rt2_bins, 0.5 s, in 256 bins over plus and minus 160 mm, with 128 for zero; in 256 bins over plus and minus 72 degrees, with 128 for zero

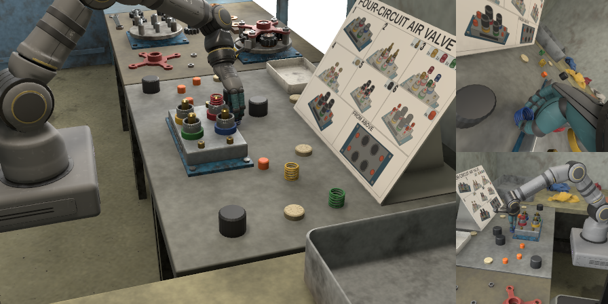R 507 61 30, 1 0 -100, 0 -100 0, 23, tips 13 20 104, 20 55 106, 6 55 105. Base. Camera 201 -1030 562, 22 84 -49, 96 -27 -2

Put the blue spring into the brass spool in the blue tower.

0 124 119 184 128 128 159 230 128 128 128 128 128 128 128 128 128 128 128 128
